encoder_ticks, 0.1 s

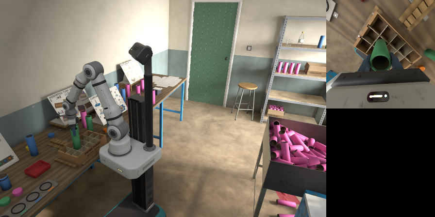R joints 76 14 128 0 37 -43, 153 -379 223, 0 0 -100, -54 -84 0, 53. Torso joints 590. Base. Camera 837 917 1057, -73 -53 -43, -59 81 1
2916,2213,3508,2047,2471,1554,53,590,0,0,2048

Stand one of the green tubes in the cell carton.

2916,2224,3512,2047,2456,1555,51,590,0,0,2048
